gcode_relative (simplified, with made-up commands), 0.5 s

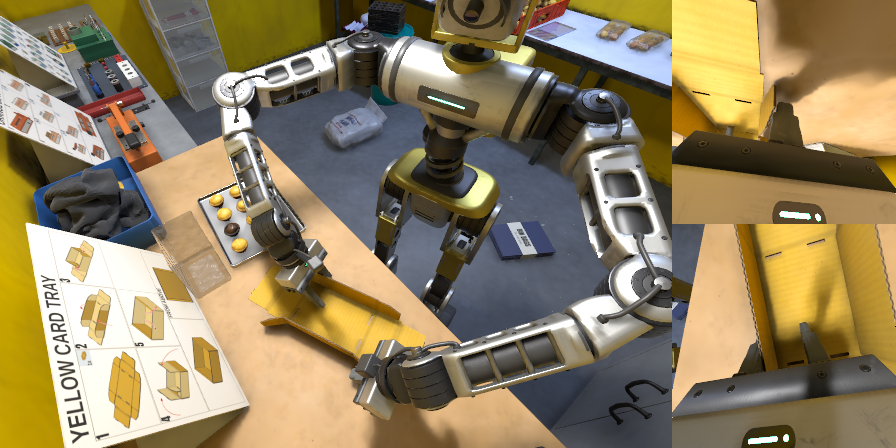R 438 -61 18, -8 50 -86, 99 15 -1, 44. L 539 97 24, 9 -49 -87, 99 16 1, 0. Base. Camera 669 180 689, -47 -40 -79, -60 80 -4

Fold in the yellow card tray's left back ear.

T1 G91 G1 X0.0 Y0.0 Z0.0 A0.0 B0.0 C0.0 S44.2
T2 G91 G1 X-57.6 Y-11.8 Z-0.3 A-0.1 B-0.3 C0.1 S0.0
